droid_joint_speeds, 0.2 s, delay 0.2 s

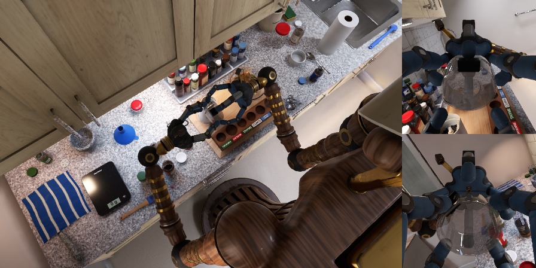R joints 22 -1 -14 124 94 -97 108, 483 -16 330, 0 100 0, 25 0 -97, 78, tips 0 -46 178, 50 1 178, 0 51 179, -51 1 178. L joints 94 23 -99 123 108 -75 58, 482 31 331, 0 -100 0, -86 0 50, 104, tips 0 62 179, 62 0 179, 0 -61 179, -61 0 179. Torso joints 523. Base. Camera 171 337 1333, 25 -23 -94, -60 -80 3

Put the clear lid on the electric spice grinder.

[0.00, 0.00, 0.00, 0.00, 0.00, 0.00, 0.00, 0.68, 0.000, 0.000, 0.000, 0.000, 0.000, 0.000, 0.000, 0.000, 0.000, 0.000, 0.000, 0.000, -0.02, -0.02, -0.03, 0.01, -0.04, 0.04, 0.01, 0.47, 0.000, 0.000, 0.000, 0.000, 0.000, 0.000, 0.000, 0.000, 0.000, 0.000, 0.000, 0.000, 0.000, 0.000, 0.000, 0.00]
